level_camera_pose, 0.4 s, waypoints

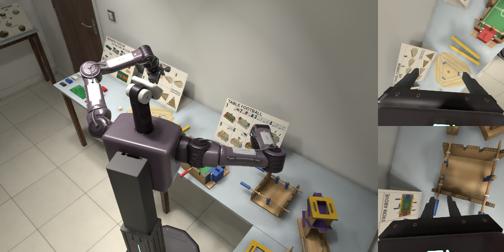R 402 1303 1076, 36 93 0, -36 14 -92, 30. L -194 1015 1488, 16 91 39, -26 42 -87, 110. Base. Camera 1446, -1 68 74, 100 2 0
R600826519536593500464514408030 L452754622516591539474542413110 B500500500

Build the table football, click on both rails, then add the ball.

R616827514534592479442503419030
